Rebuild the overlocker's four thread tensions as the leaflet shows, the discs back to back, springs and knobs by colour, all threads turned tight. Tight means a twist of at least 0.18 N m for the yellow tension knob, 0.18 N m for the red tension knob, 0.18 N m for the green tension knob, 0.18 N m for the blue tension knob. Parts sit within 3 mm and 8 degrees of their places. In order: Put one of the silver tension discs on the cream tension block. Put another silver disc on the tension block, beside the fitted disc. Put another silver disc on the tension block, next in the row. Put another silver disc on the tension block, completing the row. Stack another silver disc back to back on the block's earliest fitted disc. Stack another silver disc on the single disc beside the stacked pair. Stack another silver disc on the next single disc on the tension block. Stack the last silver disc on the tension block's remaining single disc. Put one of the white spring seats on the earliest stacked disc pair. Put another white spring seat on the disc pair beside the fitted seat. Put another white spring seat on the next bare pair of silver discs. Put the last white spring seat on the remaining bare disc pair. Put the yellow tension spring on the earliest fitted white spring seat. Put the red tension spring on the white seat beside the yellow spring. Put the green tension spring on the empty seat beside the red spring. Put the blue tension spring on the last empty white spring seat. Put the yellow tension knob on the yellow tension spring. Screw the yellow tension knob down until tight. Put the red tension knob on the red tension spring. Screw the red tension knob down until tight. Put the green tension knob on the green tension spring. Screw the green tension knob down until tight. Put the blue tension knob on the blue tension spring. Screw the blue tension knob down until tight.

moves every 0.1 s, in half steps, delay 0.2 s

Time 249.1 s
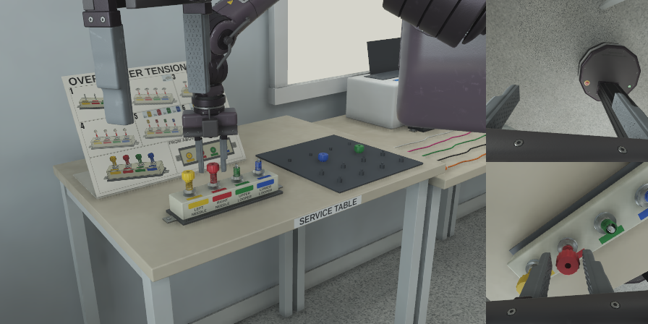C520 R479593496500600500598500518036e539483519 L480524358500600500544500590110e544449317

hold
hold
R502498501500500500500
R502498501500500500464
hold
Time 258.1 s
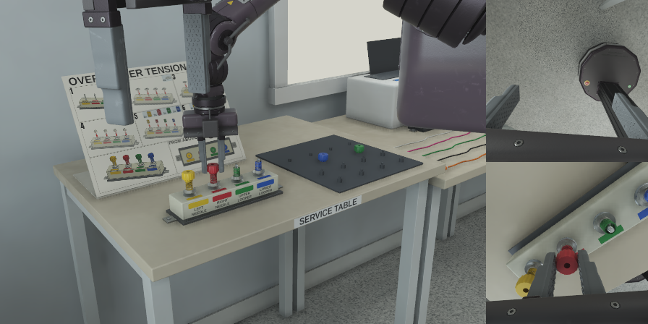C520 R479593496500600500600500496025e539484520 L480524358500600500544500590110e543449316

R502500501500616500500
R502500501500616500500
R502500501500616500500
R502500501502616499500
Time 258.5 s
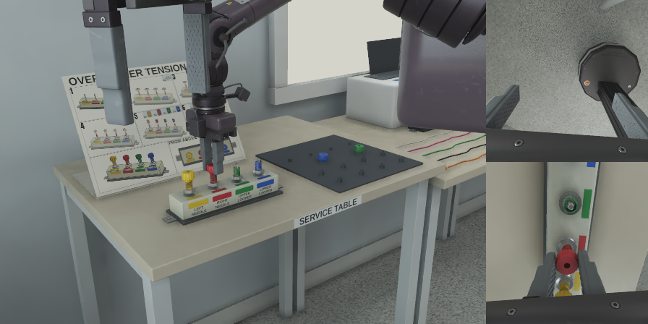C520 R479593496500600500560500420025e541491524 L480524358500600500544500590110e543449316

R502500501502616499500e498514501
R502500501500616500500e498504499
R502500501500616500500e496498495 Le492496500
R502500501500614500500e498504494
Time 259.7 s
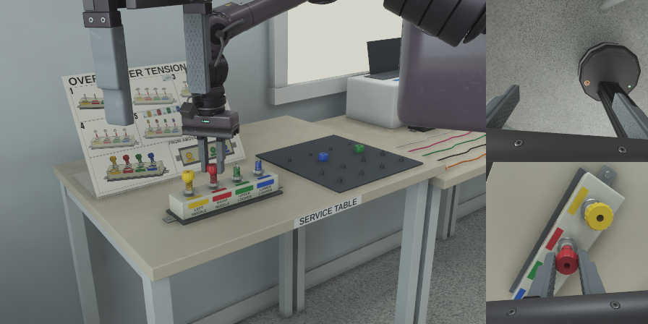C520 R479593496500600500410500543025e542497526 L480524358500600500544500590110e543449316

R502500501500616500500e497500497
R502500501500616500500e496502495 Le494500502
R502500501500616500500 Le500494506
R502500501500614500500
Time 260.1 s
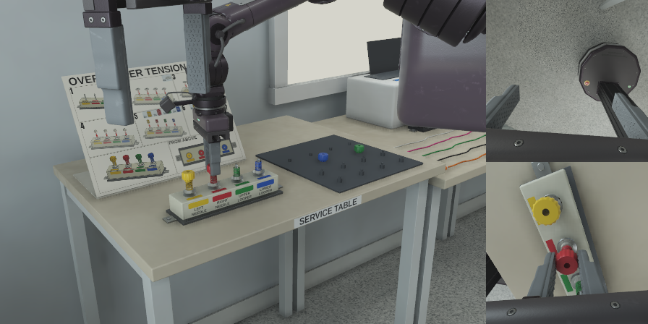C520 R479593496500600500476500597025e542497526 L480524358500600500544500590110e543449316

R502500501500584500500
R502500501500538500500
hold
hold
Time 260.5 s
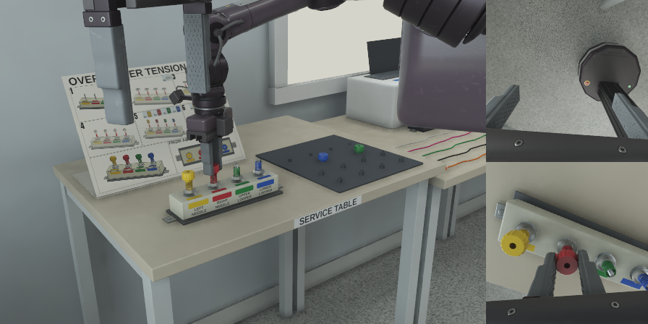C520 R479593496500600500552500585025e542501526 L480524358500600500544500590110e544449317

R502500501500500500511
hold
hold
hold
hold
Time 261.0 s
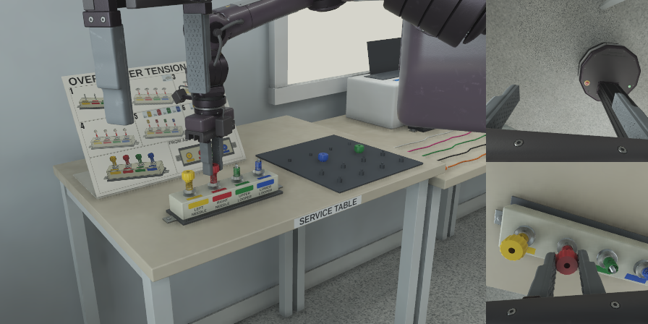C520 R479593496500600500556500583029e542501526 L480524358500600500544500590110e544449317

hold
R504498499500488500500
R502498501500446500500e492480494
R502498501500404500500
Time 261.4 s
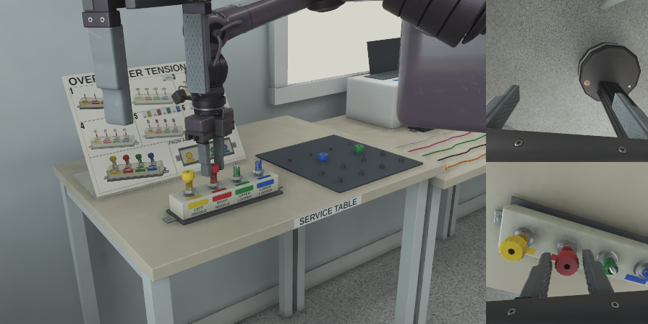C520 R479594496500600500555500584036e542501526 L480524358500600500544500590110e544449317

R502498499500388500500
R504500499500386500500
R502498501500384500500e493470490
R502498501500384500500
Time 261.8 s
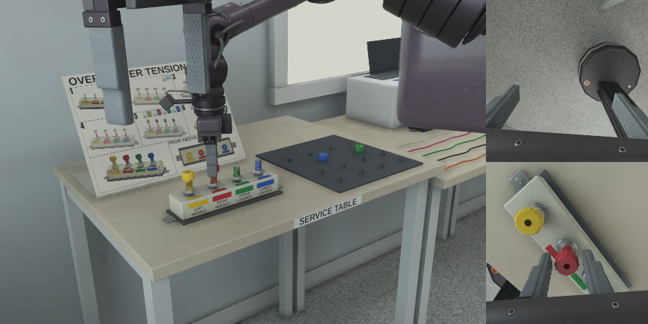C520 R479593496500600500487500599036e541497525 L480524358500600500544500590110e544449317

R502498499500384500500
R504500499500384500500e492474486
R502498501500386500500
R502498501500386500500
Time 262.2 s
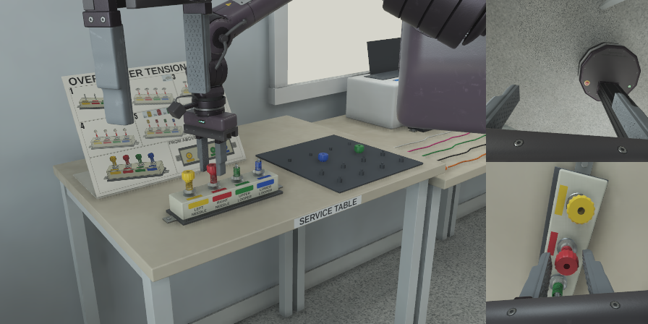C520 R479594496500600500415500552036e540491523 L480524358500600500544500590110e544449317

R504500501498384501500e495488491
R502498501498384501500e497500497
R502498501500384500500e498506499
R502498501500384500500e498504499
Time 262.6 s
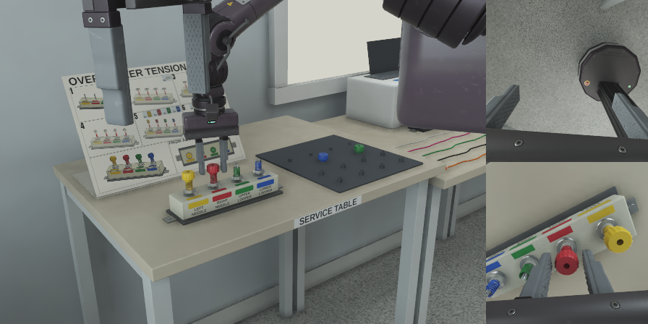C520 R479594496500600500405500467036e539485521 L480524358500600500544500590110e544449317

R504500501500384500500e497502497
R502500501500384500500e497502497
R504500499500384500500e498506499
R502498499500384500500
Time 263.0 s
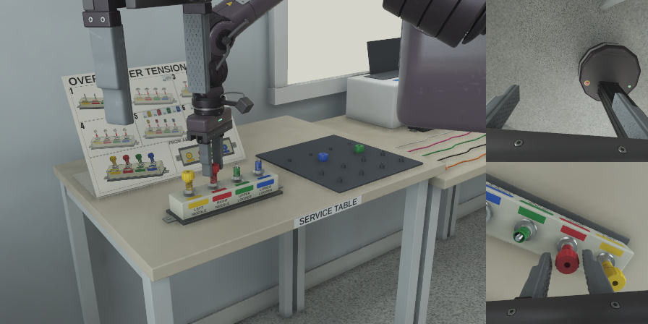C520 R479594496500600500466500406036e539485521 L480524358500600500544500590110e544449317

R504498501500384500500e496498495
R502498501498384501500e501504502
R502500501498386501500e501508504
R502498501500386500500e498504499
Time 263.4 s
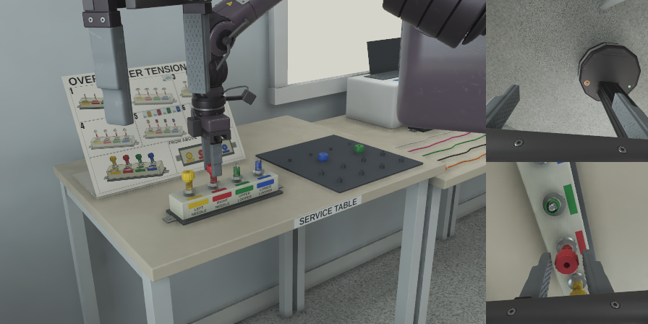C520 R479594496500600500551500414036e539485520 L480524358500600500544500590110e544449317

R502498501500384500500e498506499
R502498501500384500500
R504500501500384500500
R502498499500396500500
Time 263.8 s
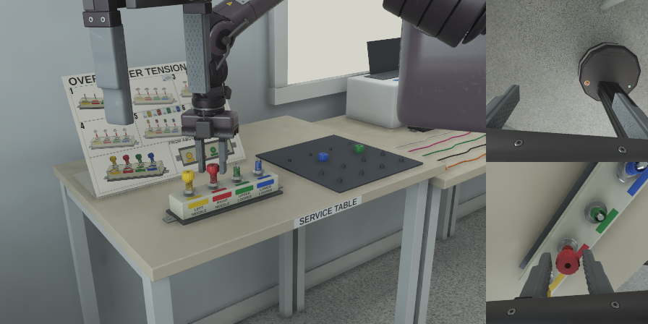C520 R479594496500600500599500485036e539486521 L480524358500600500544500590110e544449317

R502498499500438500500
R502498501
hold
hold
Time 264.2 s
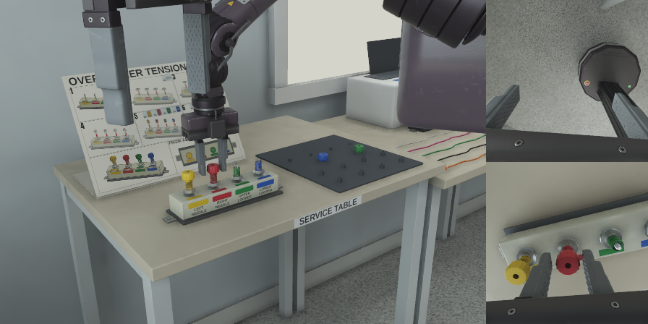C520 R479593496500600501590500544036e538481518 L480524358500600500544500590110e544449317

hold
R502498499500500500464
hold
hold
R504500501
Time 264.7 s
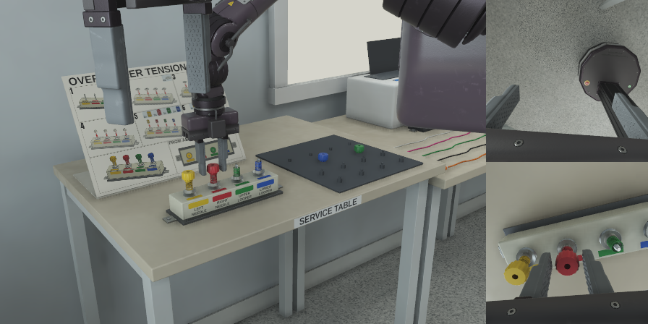C520 R479593496500600500590500544036e538481518 L480524358500600500544500590110e544449317

hold
hold
hold
R502500501498530501500
R502500501498578501500
